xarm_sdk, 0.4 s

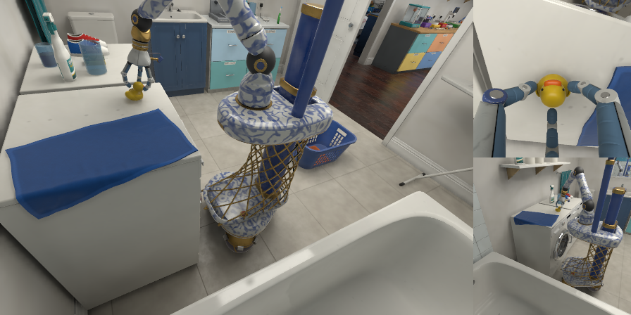R 483 -277 914, 22 4 -98, 28 95 10, 55, tips 0 -36 146, 31 18 146, -30 18 146. Camera 587 747 1388, -41 -63 -66, -88 45 12
arm.set_servo_cartesian([483.1, -277.1, 913.9, 174.2, 11.3, 162.3])
arm.set_gripper_position(332)
arm.move_thumb(0.0, -36.0, 146.3)
arm.move_index(31.2, 18.5, 146.5)
arm.move_middle(-30.3, 17.6, 146.0)

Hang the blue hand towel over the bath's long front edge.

arm.set_servo_cartesian([468.0, -257.3, 969.0, 174.1, 11.0, 162.2])
arm.set_gripper_position(342)
arm.move_thumb(0.0, -36.8, 146.3)
arm.move_index(32.2, 18.9, 146.4)
arm.move_middle(-32.0, 18.1, 146.2)
